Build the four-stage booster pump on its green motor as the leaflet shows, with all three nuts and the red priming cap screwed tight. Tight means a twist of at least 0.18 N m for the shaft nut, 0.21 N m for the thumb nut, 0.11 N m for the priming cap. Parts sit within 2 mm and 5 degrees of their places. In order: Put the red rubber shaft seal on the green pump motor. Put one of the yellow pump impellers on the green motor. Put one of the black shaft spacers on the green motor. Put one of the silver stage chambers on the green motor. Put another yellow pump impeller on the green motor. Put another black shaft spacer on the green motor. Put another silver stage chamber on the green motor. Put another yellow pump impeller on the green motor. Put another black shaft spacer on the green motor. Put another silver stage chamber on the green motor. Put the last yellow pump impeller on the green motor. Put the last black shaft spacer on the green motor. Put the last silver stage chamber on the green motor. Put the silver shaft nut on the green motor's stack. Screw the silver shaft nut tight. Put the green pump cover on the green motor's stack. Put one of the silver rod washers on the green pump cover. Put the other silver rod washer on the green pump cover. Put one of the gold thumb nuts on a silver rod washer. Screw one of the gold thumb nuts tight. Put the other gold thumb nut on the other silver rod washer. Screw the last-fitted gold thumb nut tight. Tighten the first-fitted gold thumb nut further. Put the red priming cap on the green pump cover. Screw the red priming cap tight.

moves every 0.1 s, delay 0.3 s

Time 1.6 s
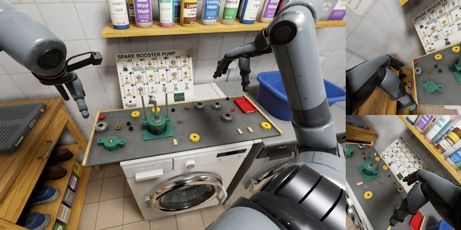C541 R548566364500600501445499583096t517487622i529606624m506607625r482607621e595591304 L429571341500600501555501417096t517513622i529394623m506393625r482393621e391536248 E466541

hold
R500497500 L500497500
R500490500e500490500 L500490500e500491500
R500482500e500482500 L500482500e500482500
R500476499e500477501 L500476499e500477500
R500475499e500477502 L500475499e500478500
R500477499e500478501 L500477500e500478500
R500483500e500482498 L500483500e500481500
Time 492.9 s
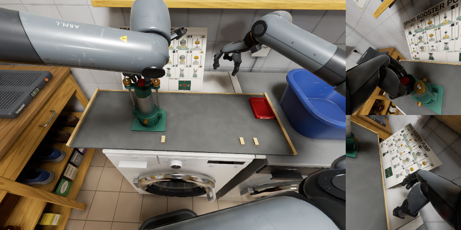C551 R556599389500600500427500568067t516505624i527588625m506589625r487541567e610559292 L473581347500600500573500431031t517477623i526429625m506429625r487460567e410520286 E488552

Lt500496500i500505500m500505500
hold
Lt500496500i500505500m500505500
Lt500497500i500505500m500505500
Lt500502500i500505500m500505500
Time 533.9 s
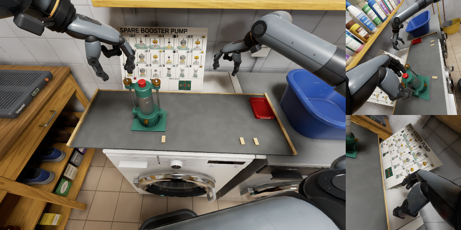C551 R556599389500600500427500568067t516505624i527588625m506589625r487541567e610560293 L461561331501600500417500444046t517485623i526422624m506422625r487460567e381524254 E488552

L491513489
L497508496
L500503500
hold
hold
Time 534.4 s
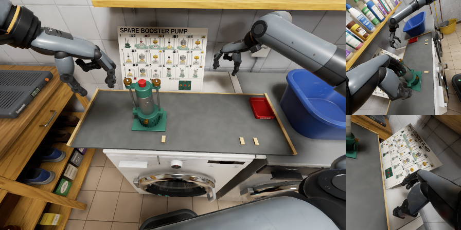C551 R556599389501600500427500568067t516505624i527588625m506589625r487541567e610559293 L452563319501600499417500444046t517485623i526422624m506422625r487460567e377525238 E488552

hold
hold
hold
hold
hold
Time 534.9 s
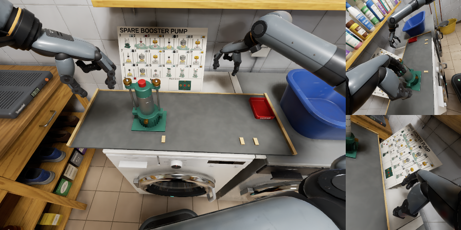C551 R556599389501600500427500568067t516505624i527588625m506589625r487541567e610559293 L452564319500600499417500444046t517485623i526422624m506422625r487460567e376525238 E488552

hold
hold
hold
hold
hold
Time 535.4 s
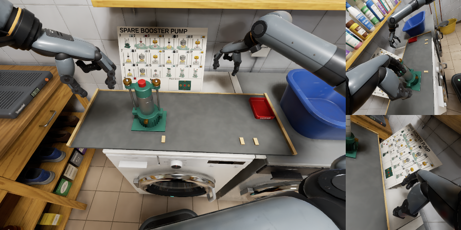C551 R556599389501600500427500568067t516505624i527588625m506589625r487541567e610559293 L452564319500600499417500444046t517485623i526422624m506422625r487460567e376525238 E488552

done
